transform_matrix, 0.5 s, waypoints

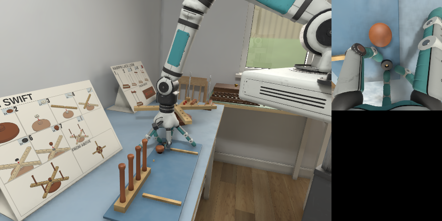R 467 237 8, 1 0 -100, 91 -40 1, 38, tips 0 -27 133, 111 -36 131, 16 22 133, -16 22 133, -113 -37 129. Camera -209 736 428, 77 -56 -31, -58 -81 4
matrix: 0.404 0.915 0.005 0.467 0.915 -0.404 -0.001 0.237 0.001 0.006 -1.000 0.008; gripper: 0.038; thumb: 0.000 -0.027 0.133; index: 0.111 -0.036 0.131; middle: 0.016 0.022 0.133; ring: -0.016 0.022 0.133; little: -0.113 -0.037 0.129

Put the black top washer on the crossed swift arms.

matrix: 0.404 0.915 0.006 0.467 0.915 -0.404 -0.001 0.237 0.002 0.006 -1.000 0.008; gripper: 0.022; thumb: 0.000 -0.019 0.133; index: 0.113 -0.037 0.129; middle: 0.011 0.015 0.133; ring: -0.012 0.016 0.133; little: -0.114 -0.037 0.128
